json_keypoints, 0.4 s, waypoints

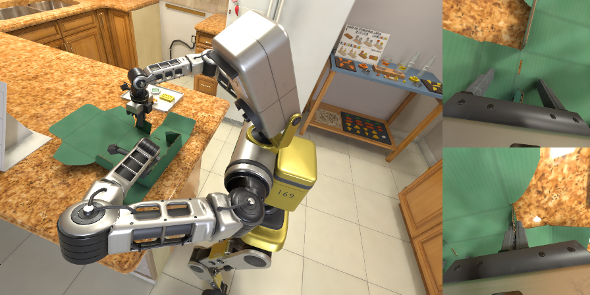R 532 -136 63, 7 -1 -100, -6 -100 0, 3. L 447 102 19, 46 -5 -88, -8 -100 1, 90. Base. Camera 77 496 677, 11 -71 -69, -95 -28 13
{"right": {"points": [523.3, -134.8, 182.7, 532.6, -124.2, 63.0, 531.1, -147.3, 63.0]}, "left": {"points": [391.4, 107.2, 124.7, 442.9, 46.9, 19.2, 451.2, 156.3, 17.8]}, "base": [0.0, 0.0, 0.000]}

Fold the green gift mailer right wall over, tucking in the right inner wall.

{"right": {"points": [473.2, -128.7, 190.8, 488.5, -117.3, 71.7, 487.1, -141.9, 71.7]}, "left": {"points": [388.4, 108.2, 106.5, 442.6, 49.9, 1.3, 449.5, 159.4, 1.4]}, "base": [0.0, 0.1, 0.000]}
